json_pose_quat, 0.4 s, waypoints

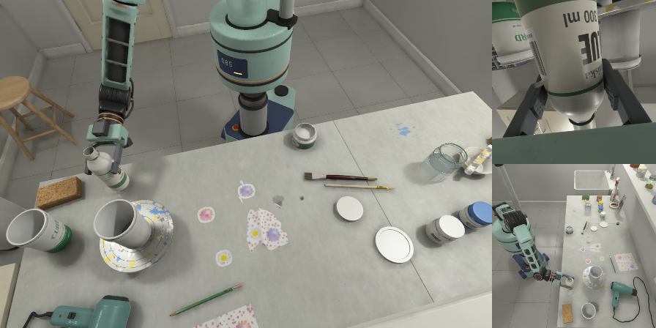R 809 35 117, 83 52 -21, -53 85 0, 57. Camera 875 542 665, -43 -31 -85, -53 85 -4
{"arm": {"position": [0.809, 0.035, 0.117], "rotation": [0.605, -0.214, 0.746, 0.176], "gripper": 0.057}}

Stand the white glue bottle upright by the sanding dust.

{"arm": {"position": [0.815, 0.030, 0.095], "rotation": [0.607, -0.208, 0.748, 0.170], "gripper": 0.047}}
